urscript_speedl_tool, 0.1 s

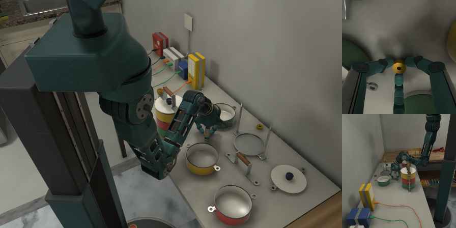R 127 843 828, 0 99 11, -93 4 -35, 29, tips 0 -22 152, 20 11 152, -21 12 152. Base. Camera 860, -2 66 75, 100 4 0

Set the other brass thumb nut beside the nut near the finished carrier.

speedl(in_tool([-0.004, -0.013, -0.143, 0.00, 0.00, 0.00]), a=5)
rq_move(200)
set_thumb([0.000, -0.020, 0.000])
set_index([0.020, 0.009, 0.000])
set_middle([-0.016, 0.006, 0.001])
set_base([0.000, 0.000, 0.00])
